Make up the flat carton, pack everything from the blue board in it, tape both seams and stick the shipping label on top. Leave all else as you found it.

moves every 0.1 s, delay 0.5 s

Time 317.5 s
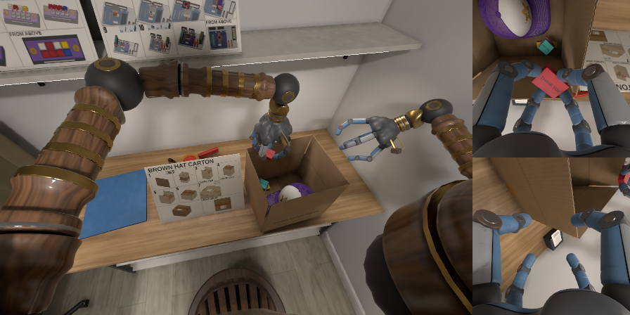C552 R621646382430571511462450578099t500440679i559500679m500559679r440500679e659605270 L535643369496600503449501414037t500528679i537500680m500471679r464500680e436554343

L498540499
L497529499
L497520500i481499493m500519489r519497493
L498516499
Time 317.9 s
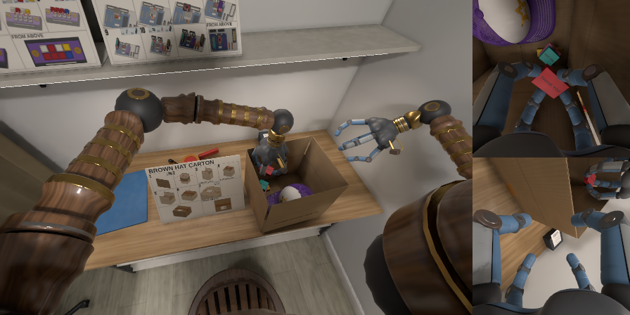C552 R621647382430571511462450578099t500440679i559500679m500559679r440500679e660605270 L537673369496600503449501414037t500528679i537500680m500471679r464500680e442572343

L499515499
L499514498e507508498
L499512498
L499507499
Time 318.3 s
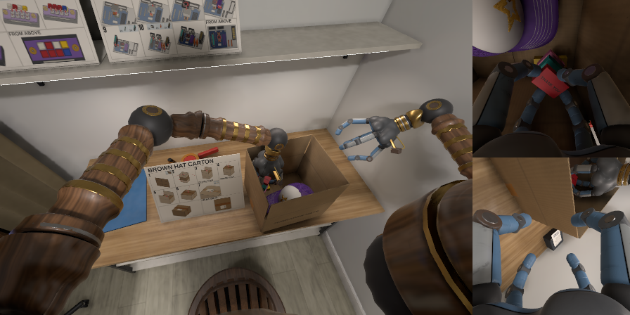C552 R621646382430571511462450578099t500440679i559500679m500559679r440500679e659605270 L536691369496600504449501414037t500528679i537500680m500471679r464500680e444582342

hold
hold
hold
Lt500494497i488499496m500512494r512499496
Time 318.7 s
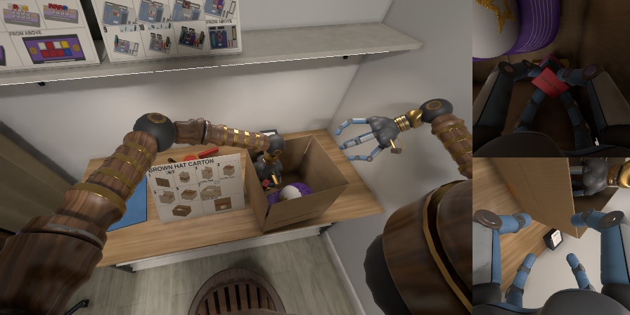C552 R621646382430571511462450578099t500440679i559500679m500559679r440500679e660605270 L536699369497600504449502414037t500528679i537500680m500471679r464500680e445587341

Lt500499499i498500499m500502499r502500499
Lt500501500i501500500m500499500r499500500
Lt500502500i501500500m500499500r499500500
Lt500502500i502500500m500499500r498500500
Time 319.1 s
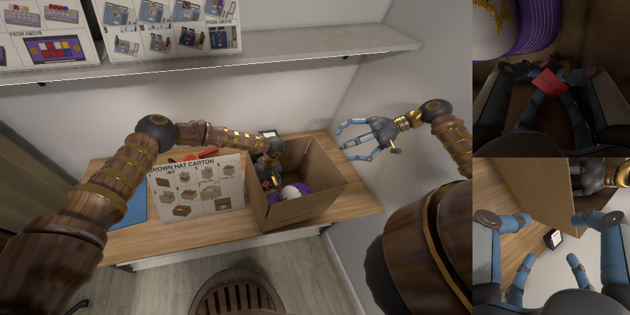C552 R621646382430571511462450578099t500440679i559500679m500559679r440500679e660605270 L536700369497600504449502414037t500527678i537500680m500471679r464500680e446588341

Lt500503500i502500500m500498500r498500500
Lt500509500i506500499m500491499r494500499
Lt500510500m500490499
Li502500500m500493500r499500499
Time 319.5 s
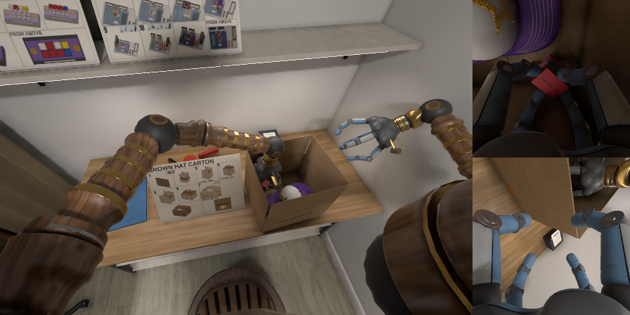C552 R621646382430571511462450578099t500440679i559500679m500559679r440500679e659605270 L536701369497600504449502414040t500529678i539500680m500469679r462500681e446588341

Li498500499
Lr502500499
Li497500499
L499495499i498500500
